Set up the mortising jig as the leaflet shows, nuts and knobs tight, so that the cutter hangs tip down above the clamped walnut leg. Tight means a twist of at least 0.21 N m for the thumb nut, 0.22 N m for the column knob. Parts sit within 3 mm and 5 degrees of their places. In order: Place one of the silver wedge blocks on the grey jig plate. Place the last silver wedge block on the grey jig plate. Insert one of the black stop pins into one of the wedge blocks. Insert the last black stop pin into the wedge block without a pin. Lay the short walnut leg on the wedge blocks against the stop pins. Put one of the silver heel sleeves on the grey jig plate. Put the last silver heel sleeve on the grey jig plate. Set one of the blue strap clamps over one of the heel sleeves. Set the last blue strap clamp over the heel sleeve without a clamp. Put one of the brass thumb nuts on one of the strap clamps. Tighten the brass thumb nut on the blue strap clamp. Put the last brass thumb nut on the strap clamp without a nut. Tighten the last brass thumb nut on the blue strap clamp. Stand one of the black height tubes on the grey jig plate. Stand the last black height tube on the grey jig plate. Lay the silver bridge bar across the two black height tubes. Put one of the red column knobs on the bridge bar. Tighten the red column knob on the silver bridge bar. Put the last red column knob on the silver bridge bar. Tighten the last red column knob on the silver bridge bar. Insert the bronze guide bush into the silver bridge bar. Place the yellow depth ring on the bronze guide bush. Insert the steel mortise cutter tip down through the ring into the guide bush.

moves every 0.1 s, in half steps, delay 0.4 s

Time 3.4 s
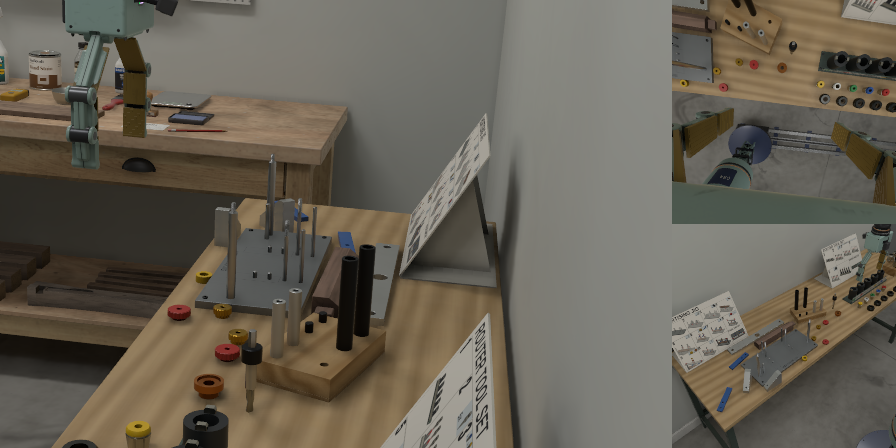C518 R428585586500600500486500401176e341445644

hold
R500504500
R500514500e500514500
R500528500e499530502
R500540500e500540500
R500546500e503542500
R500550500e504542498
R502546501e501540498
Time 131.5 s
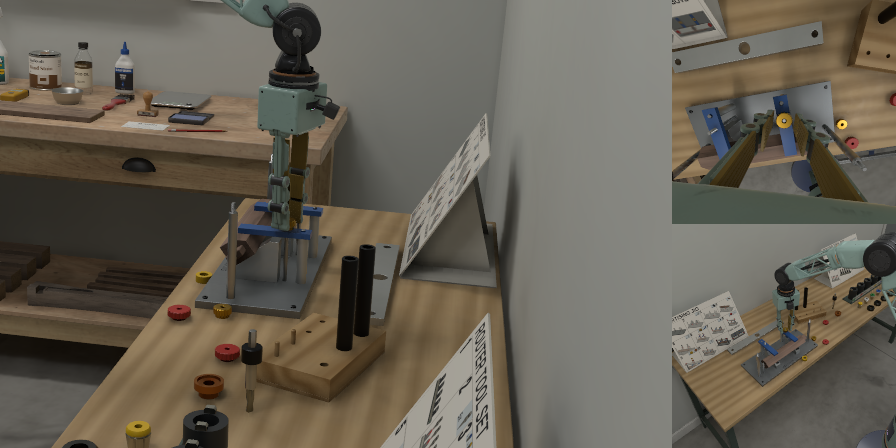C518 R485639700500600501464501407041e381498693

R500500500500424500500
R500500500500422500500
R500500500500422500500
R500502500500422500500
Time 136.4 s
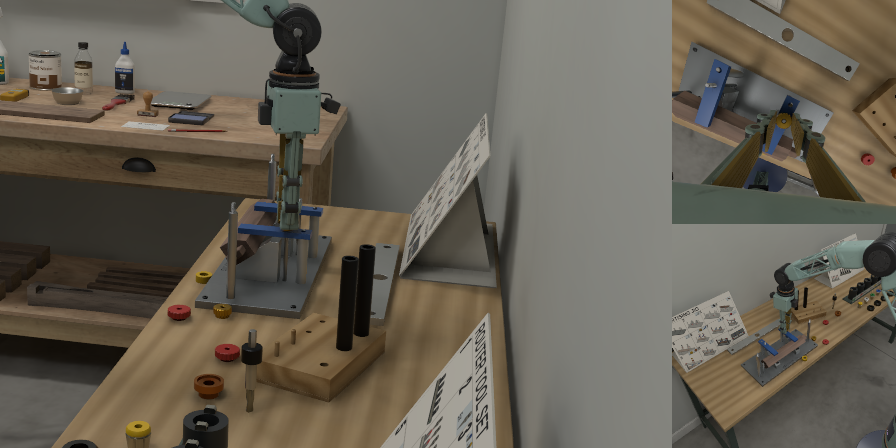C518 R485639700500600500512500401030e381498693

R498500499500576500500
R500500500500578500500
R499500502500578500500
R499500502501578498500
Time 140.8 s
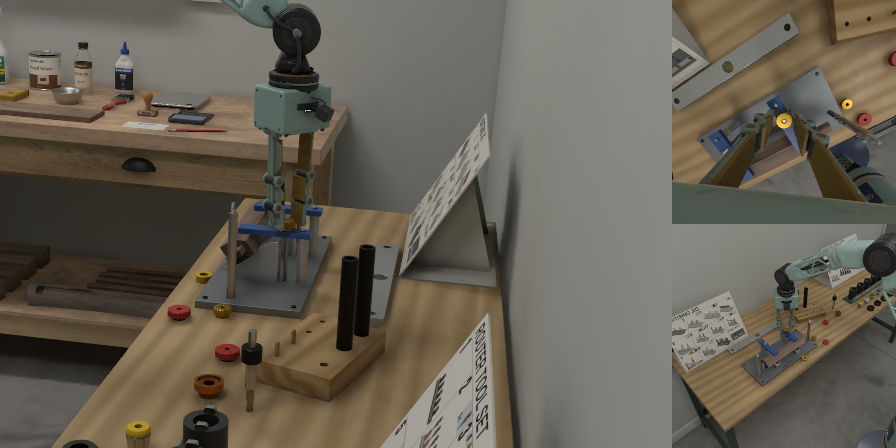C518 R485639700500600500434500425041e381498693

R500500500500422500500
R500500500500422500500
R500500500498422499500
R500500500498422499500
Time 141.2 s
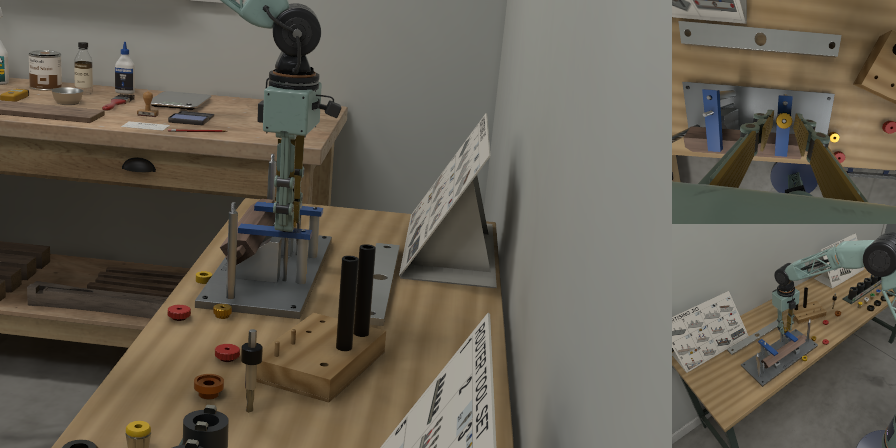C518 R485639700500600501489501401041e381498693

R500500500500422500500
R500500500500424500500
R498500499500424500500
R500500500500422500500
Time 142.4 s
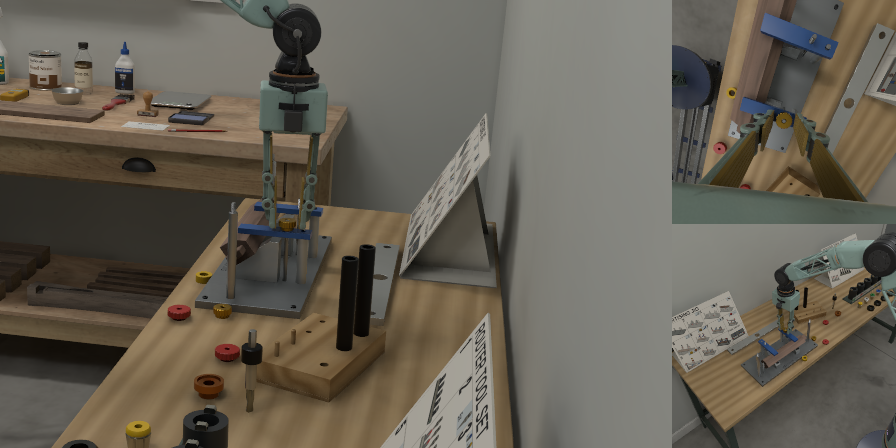C518 R485639700500600500599500514041e381498693

R501500498500422500500
R500500500500422500500
R500500500500428500500
R500500500500442500500
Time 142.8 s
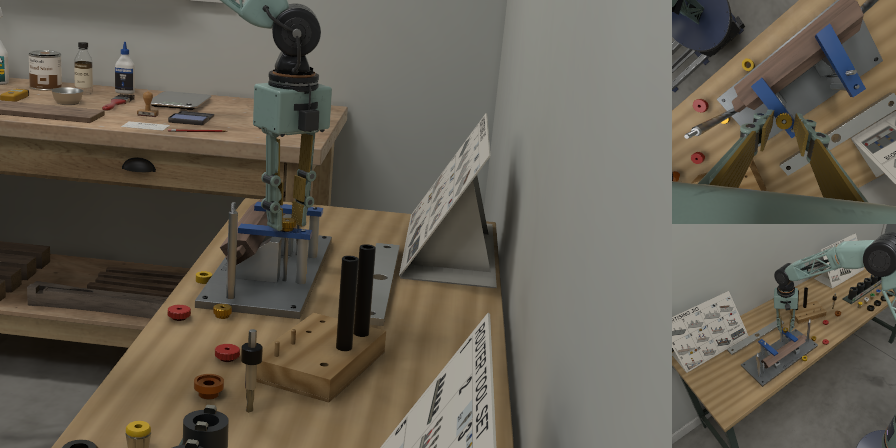C518 R485639700500600500573500568041e381498693

R500500500500462500460
R500500500500482500500
hold
hold
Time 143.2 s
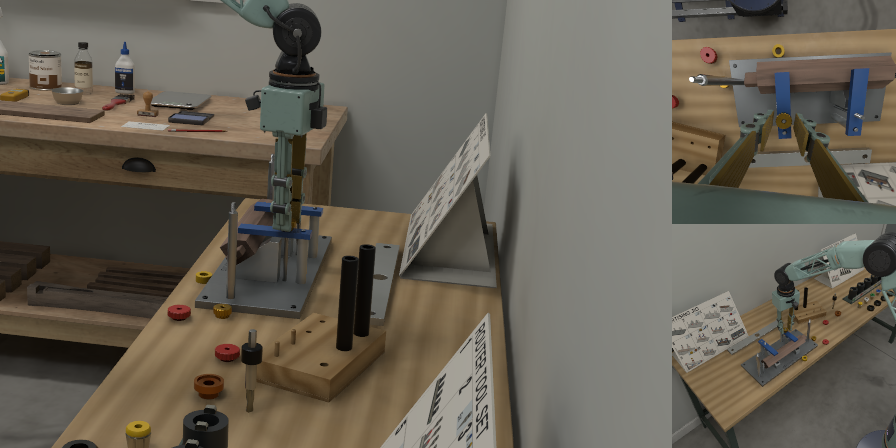C518 R485639700500600500530500595041e381498693

hold
hold
R500500500500510500500
R500500500500528500500
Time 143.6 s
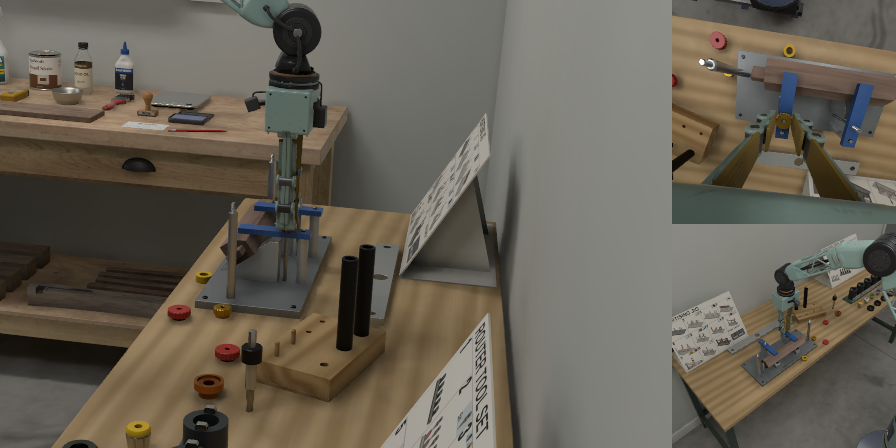C518 R485639700500600500512500599031e381498693

R500500500500548500500
R500500500500566500500
R500500500500574500500
R500500500500578500500
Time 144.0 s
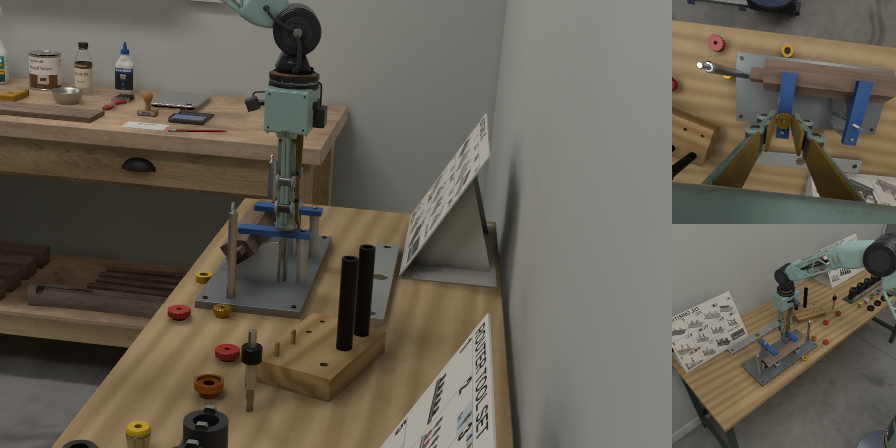C518 R485639700500600500515500599031e381498693

R500502500500578500500
R500502500500578500500
R500502500500578500500
R500502500500578500500
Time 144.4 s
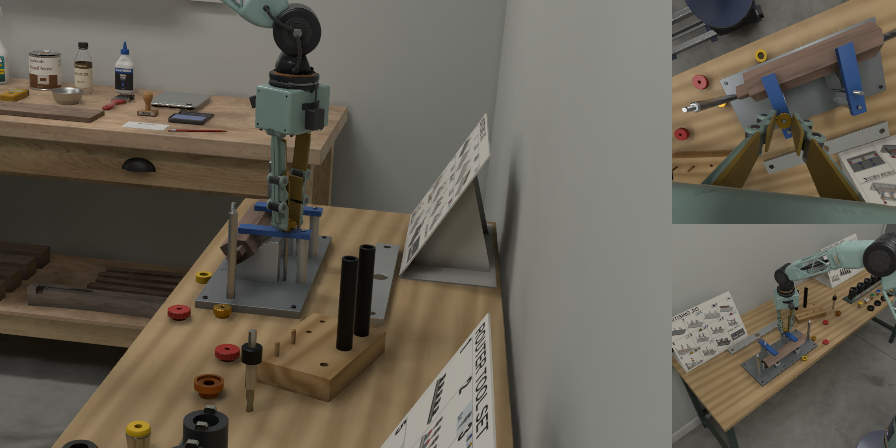C518 R485639700500600500564500577031e381498693

R500502500500578500500
R498500499500578500500
R498500499500578500500
R498500499500578500500
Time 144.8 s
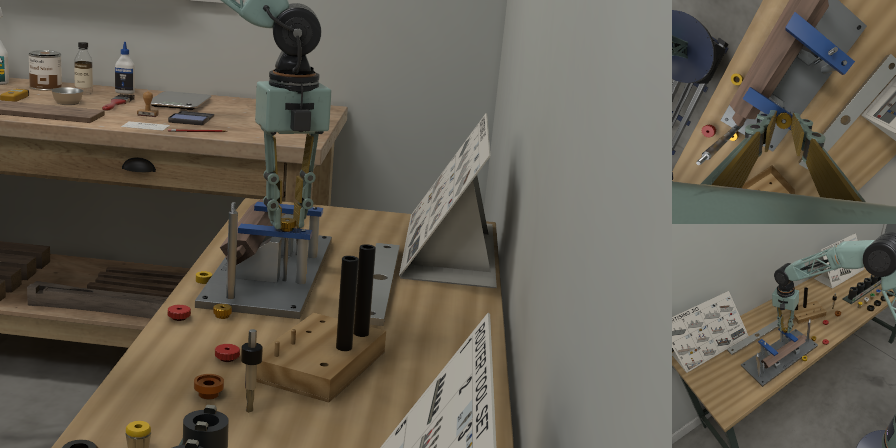C518 R485639700500600500597500526031e381498693

R498500499500578500500
R498500499500576500500
R498502499500578500500
R500502500500578500500
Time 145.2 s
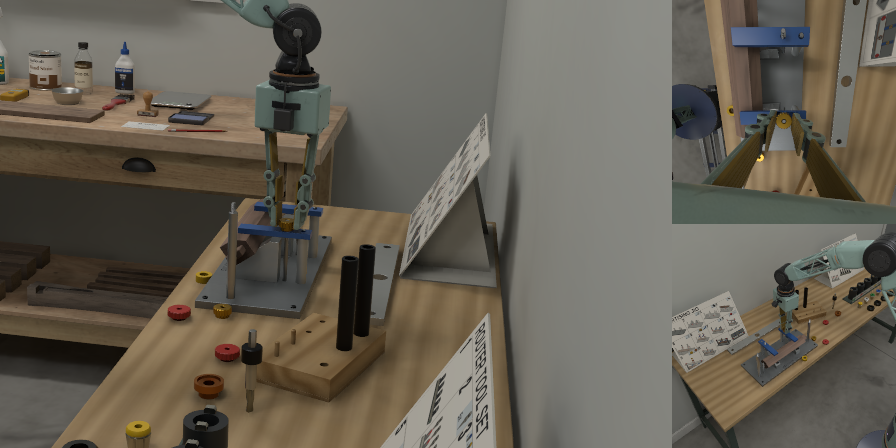C518 R485639700500600500594500466031e381498693

R500502500500578500500
R500502500502578501500
R500502500502578501500
R500502500500578500500
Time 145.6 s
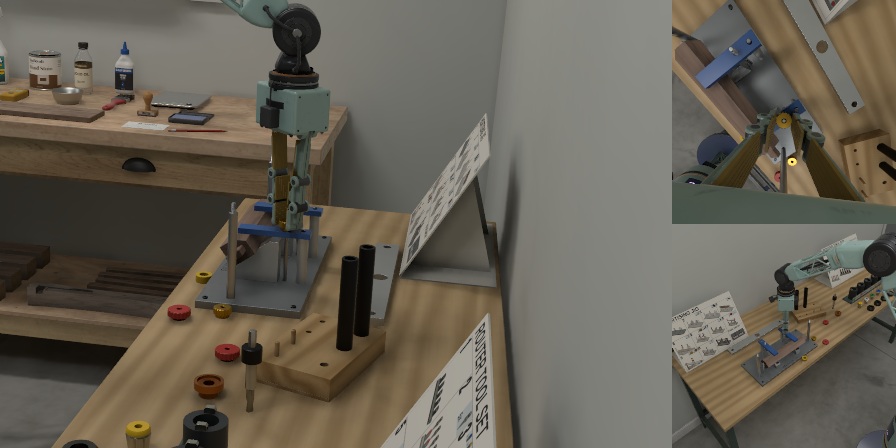C518 R485639700500600500558500418030e381498693

R500500500500578500500
R500500500500578500500
R500500500500578500500
R500500500500578500500
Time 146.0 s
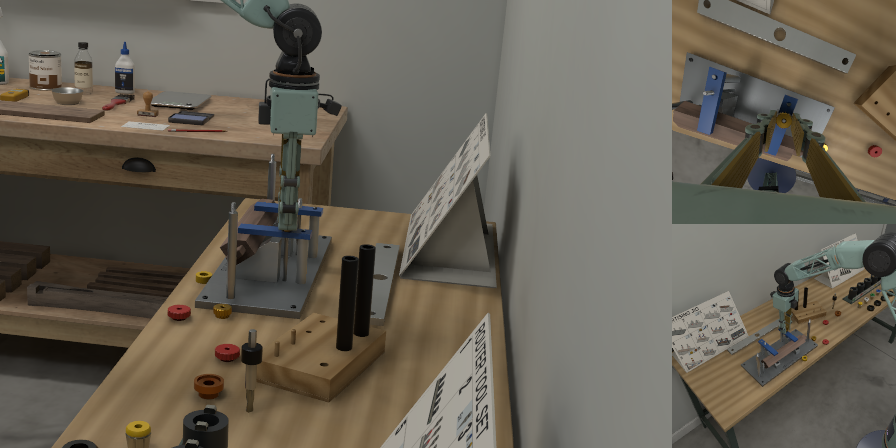C518 R485639700500600500501500400030e381499693

R500500500500578500500
R500500500500578500500
R500500500500576500500
R500500500500576500500
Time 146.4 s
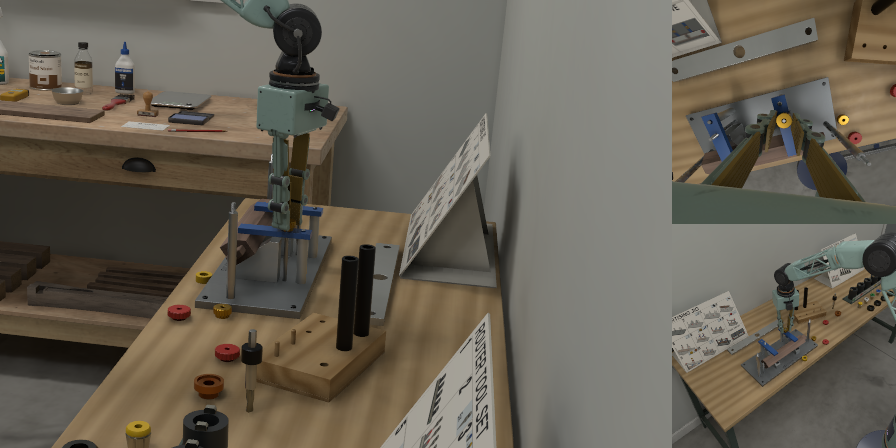C518 R485639700500600500444500417030e381499693

R500500500500578500500
R500500500500578500500
R498500499500578500500
R498500499500578500500
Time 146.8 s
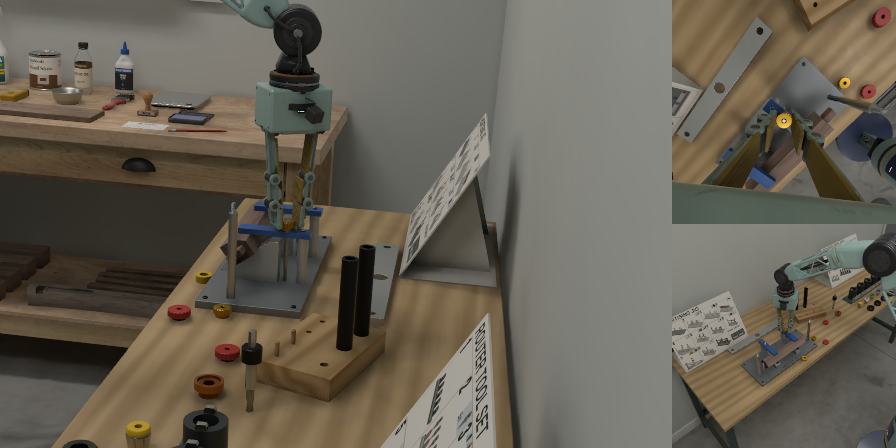C518 R485639700500600500407500464030e381499693

R498500499500578500500
R498500499500578500500
R498500499500578500500
R498500499500578500500
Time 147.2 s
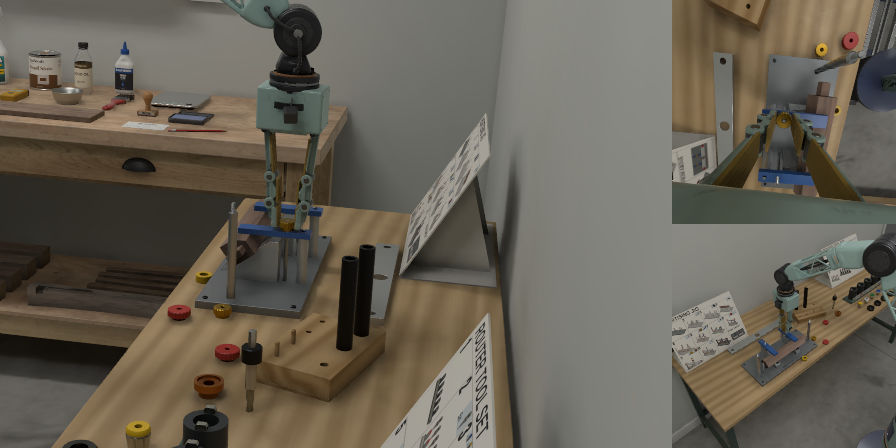C518 R485639700500600500403500523030e381499693

R497500500500576500500
R497500500500564500500
R497500500500548500500
R498500499500526500500
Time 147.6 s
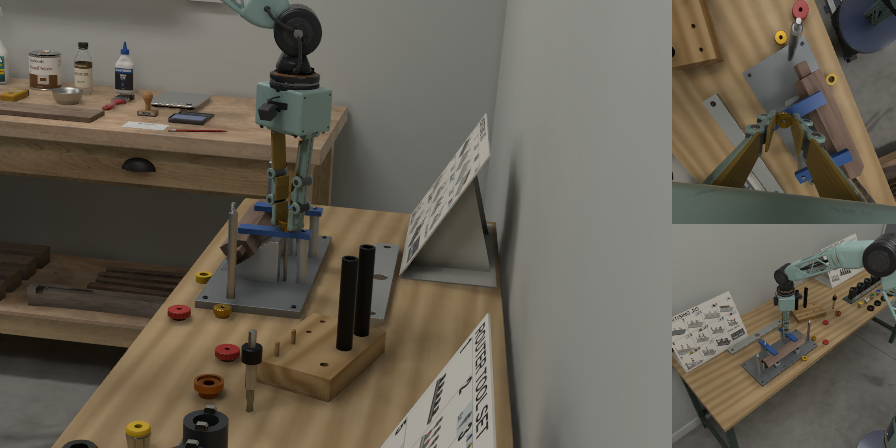C518 R485639700500600500434500575030e381499693

R498500499500508500500
hold
hold
R497500500500500500514
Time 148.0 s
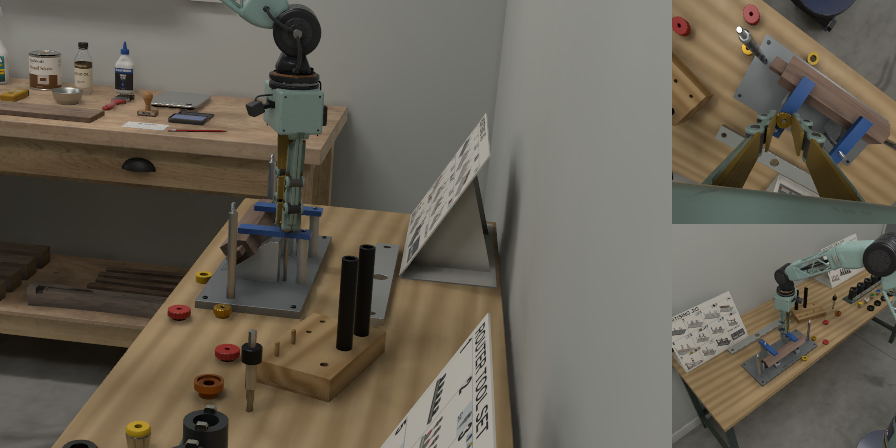C518 R485639700500600500472500596030e381498693

R497500500500500500511
hold
R500500500
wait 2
R500500500500488500500
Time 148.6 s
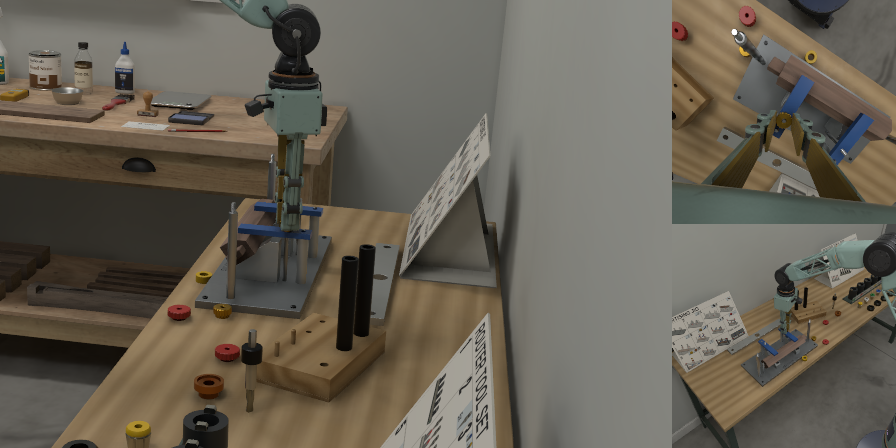C518 R485639700501600500474500596032e381498693

R500500500500470500500
R500500500500450500500
R500500500500432500500
R500500500500422500500
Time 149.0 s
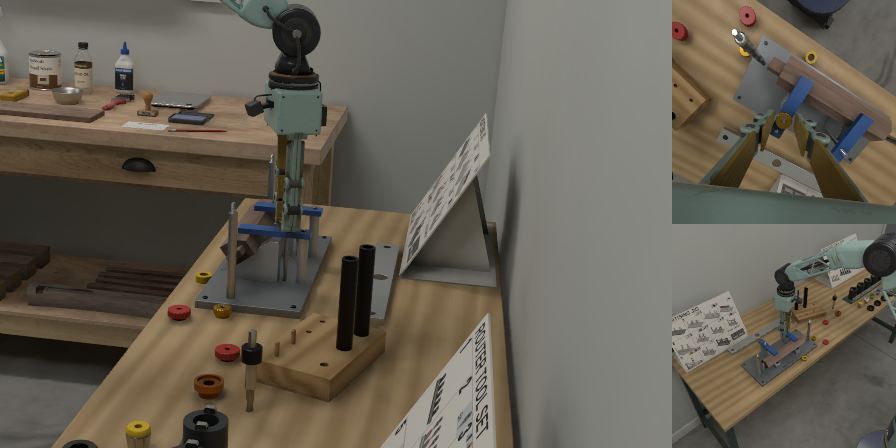C518 R485639700500600500473500596041e381498693

R500500500500420500500
R500500500500420500500
R500500500500420500500
R500500500500420500500
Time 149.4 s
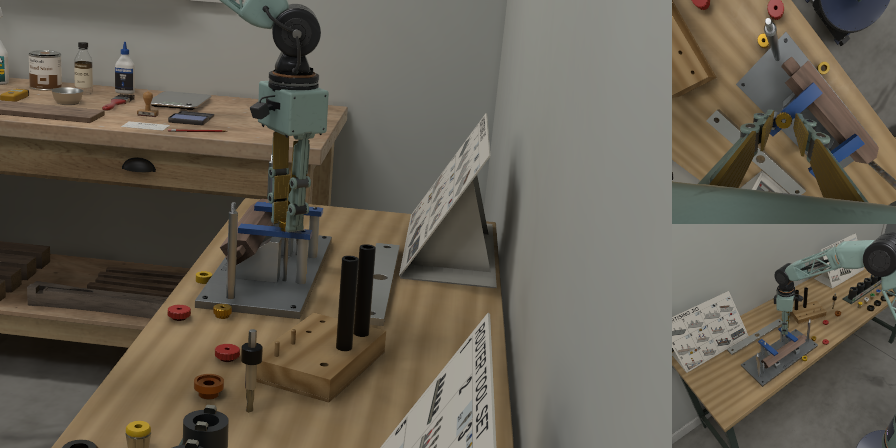C518 R485639700500600500441500580041e381498693

R500500500498420499500
R500502500498420499500
R500500500500420500500
R500500500499420502500
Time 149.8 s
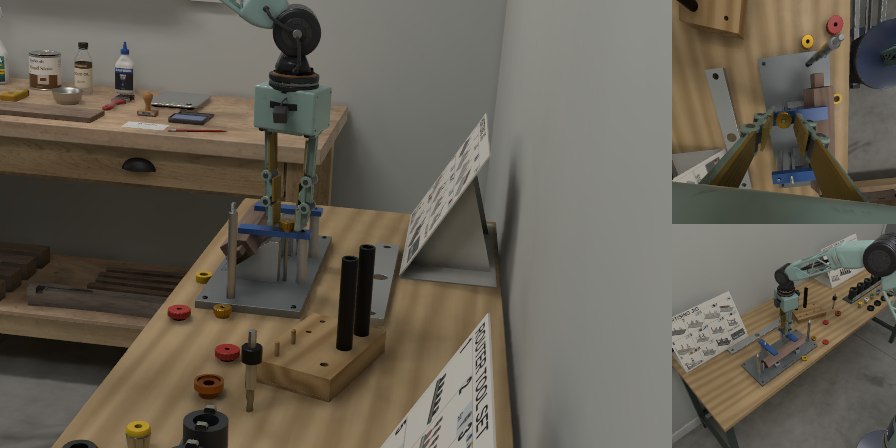C518 R485639700500600501405500530041e381499693

R500500500500420500500
R500500500500420500500
R498500499500420500500
R499500502500420500500
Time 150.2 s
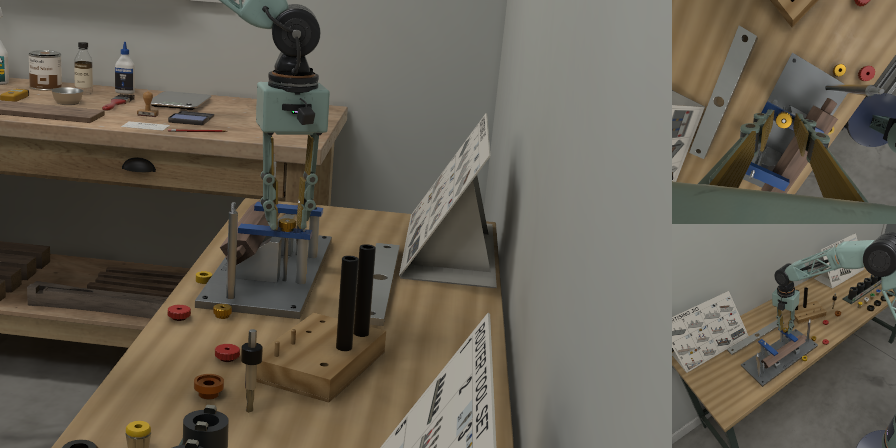C518 R485639700500600500405500469041e381498693

R500500500500422500500
R500500500500420500500
R500500500500420500500
R500500500500420500500
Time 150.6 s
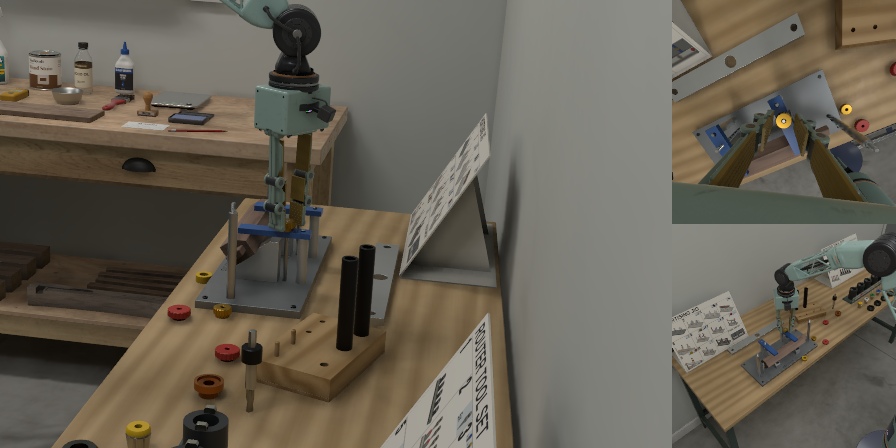C518 R485639700500600500441500419041e381498693

R501500498500420500500
R501500498500428500500
R500500500500444500500
R500500500498464499460
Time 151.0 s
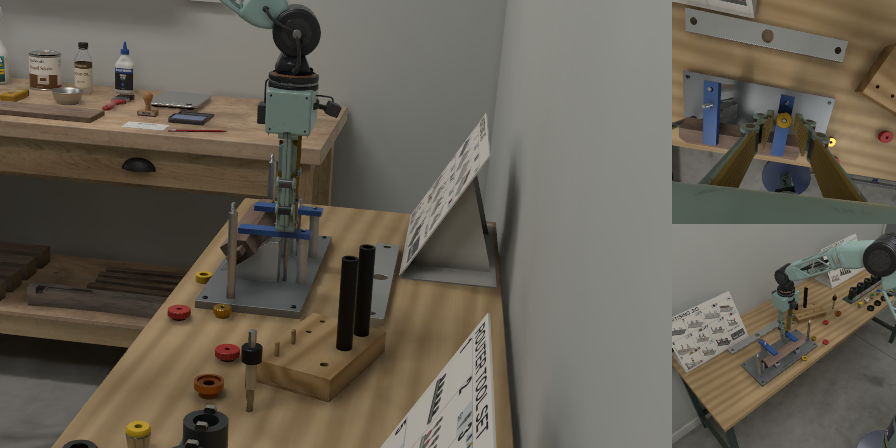C518 R485639700500600500492500400041e381498693

R500500500498484499500
hold
hold
hold
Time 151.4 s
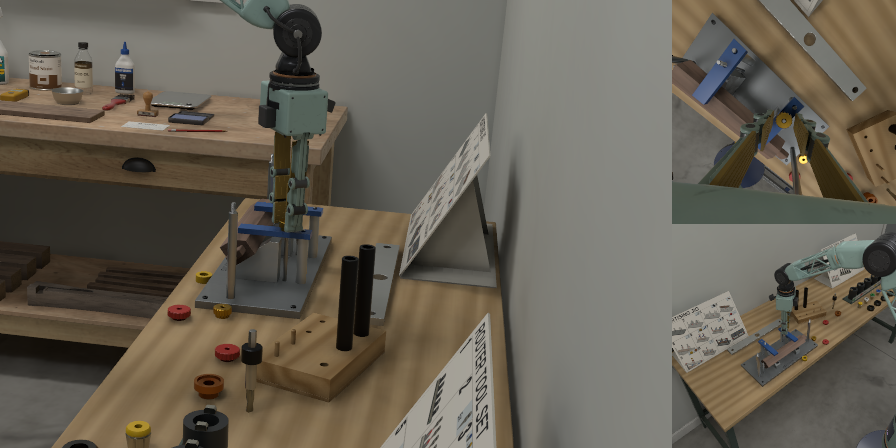C518 R485639700500600501551501414041e381499693

hold
R500500500500512500500
R500500500500532500500
R500500500500552500500
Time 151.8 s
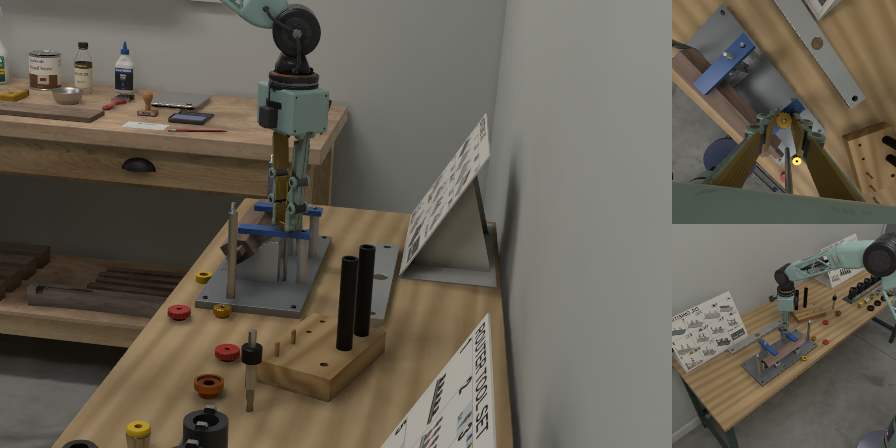C518 R485639700500600500557500418031e381498693

R500500500500568500500
R500500500500578500500
R500500500500580500500
R500500500500578500500
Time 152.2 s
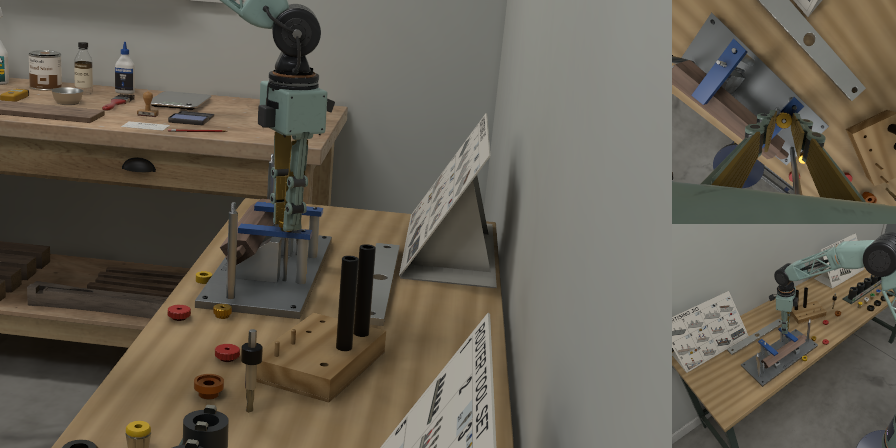C518 R485639700500600500542500409031e381498693

R500500500500578500500
R500500500500580500500
R500500500500580500500
R500500500500580500500
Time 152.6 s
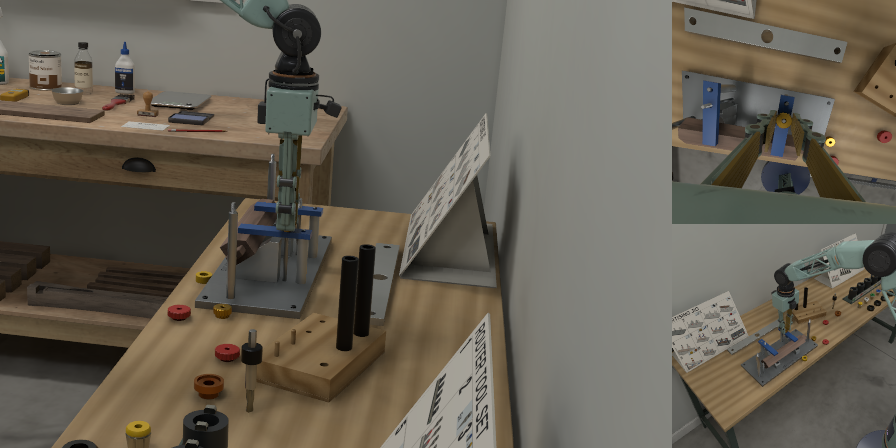C518 R485639700500600500484500401031e381498693

R500500500500580500500
R500500500501580498500
R500500500501580498500
R500500500500580500500
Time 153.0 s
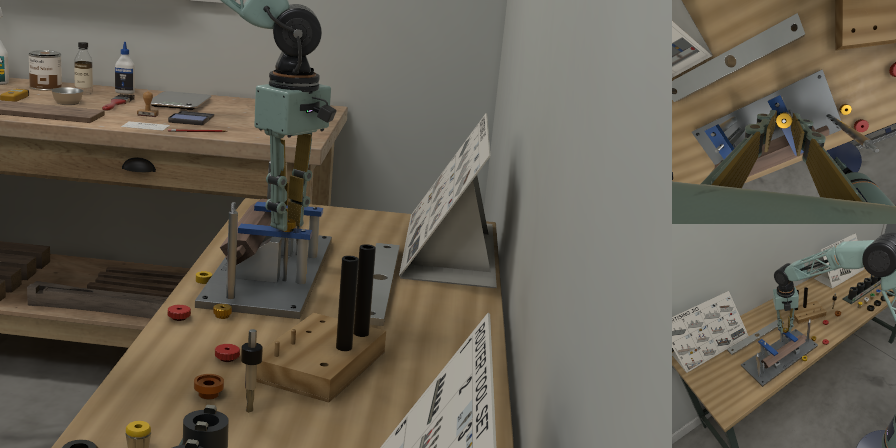C518 R485639700500600500430500429031e381499693

R500500500500578500500
R498500499500566500500
R498500499500552500500
R500500500500530500500
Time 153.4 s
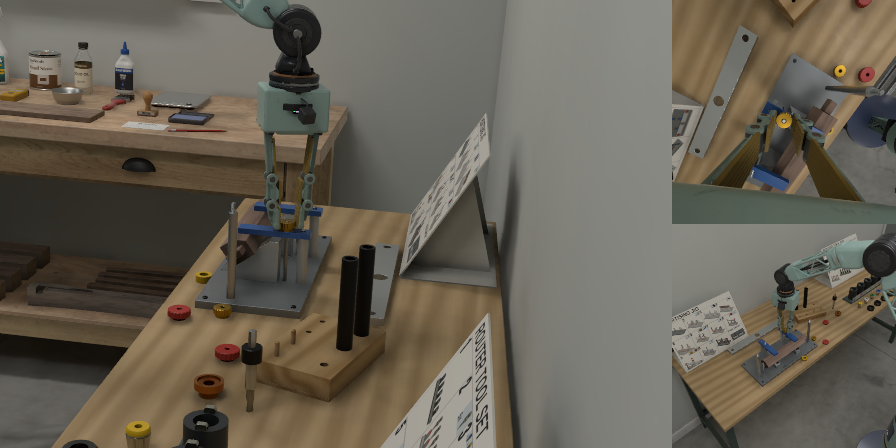C518 R485639700500600500401500483031e381499693

hold
hold
R500500500500526500500
R500500500501550498500
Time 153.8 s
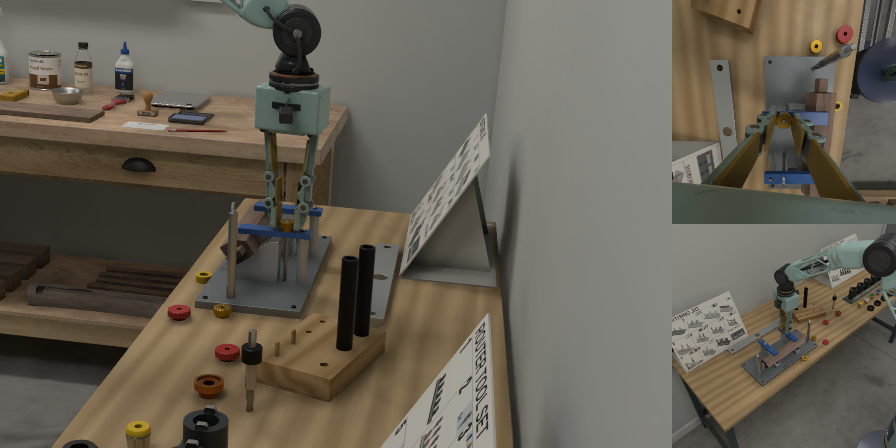C518 R485639700500600500404500528031e381499693

R500500500500538500500
hold
R500500500502504501500
hold
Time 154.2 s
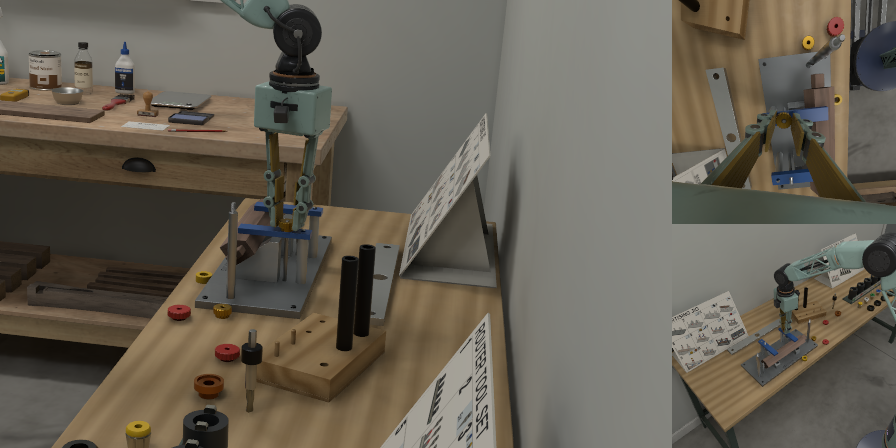C518 R485639700500600500409500542030e381499693

hold
R500500500499502502514
R500500500499502502512
R500500500500502500500
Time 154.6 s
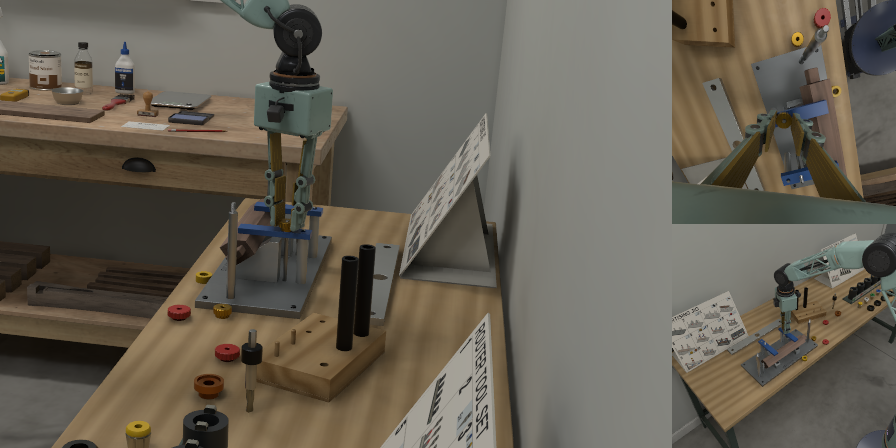C518 R485639700500600500414500551030e381499693

hold
hold
hold
R500498500
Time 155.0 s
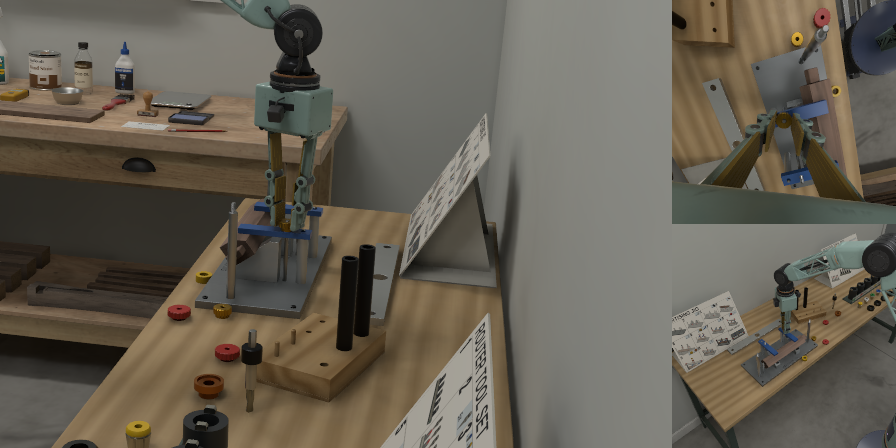C518 R485639700500600500414500551034e382499693

R500490500
R498476499
R495454493501498498500
R489436483503496500507
R472432458506488500500
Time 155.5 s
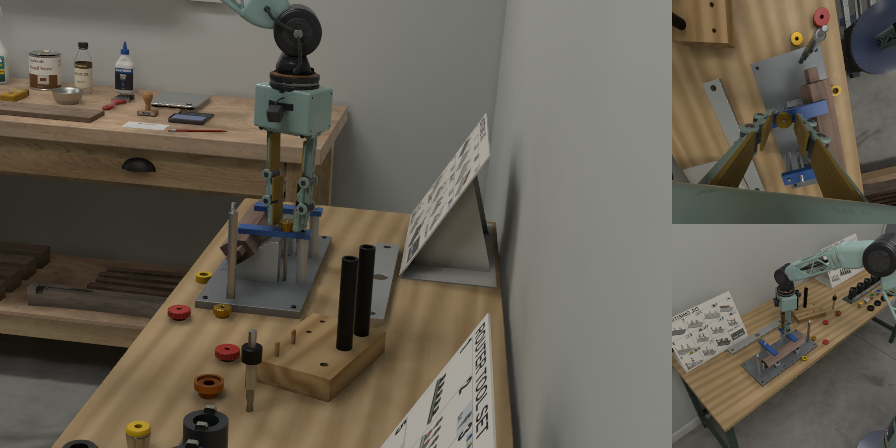C518 R485639700500600500415500552043e381499693

R458442435508482499500
R446446418510478498500
R444448411510476498500
R441452408510476501500
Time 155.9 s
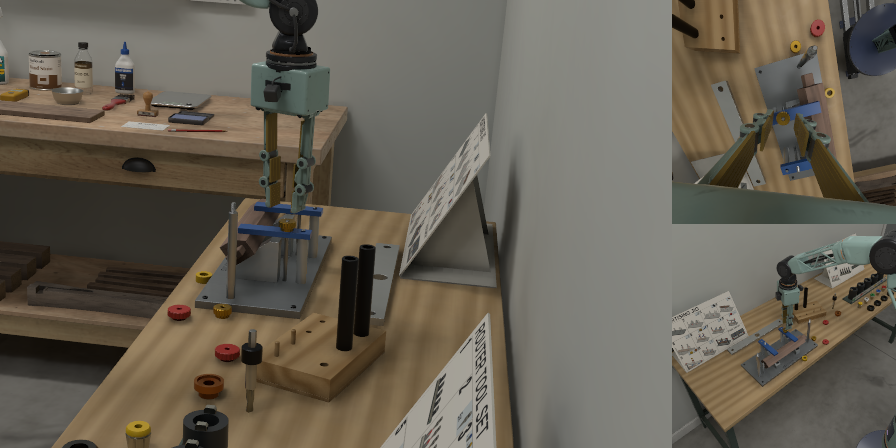C518 R483628697501600501413500550043e377495691

R444462411510476501500
R451488419508478499500
R456518431506482500500
R469558450503486500500
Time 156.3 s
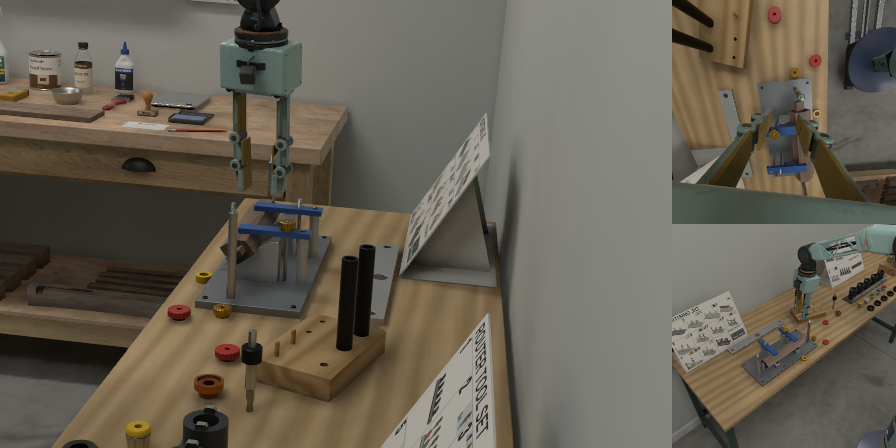C518 R471616679503600509406500534050e362486681

R482588469502492501500
R492608485499496502500
R498616496
R499610502
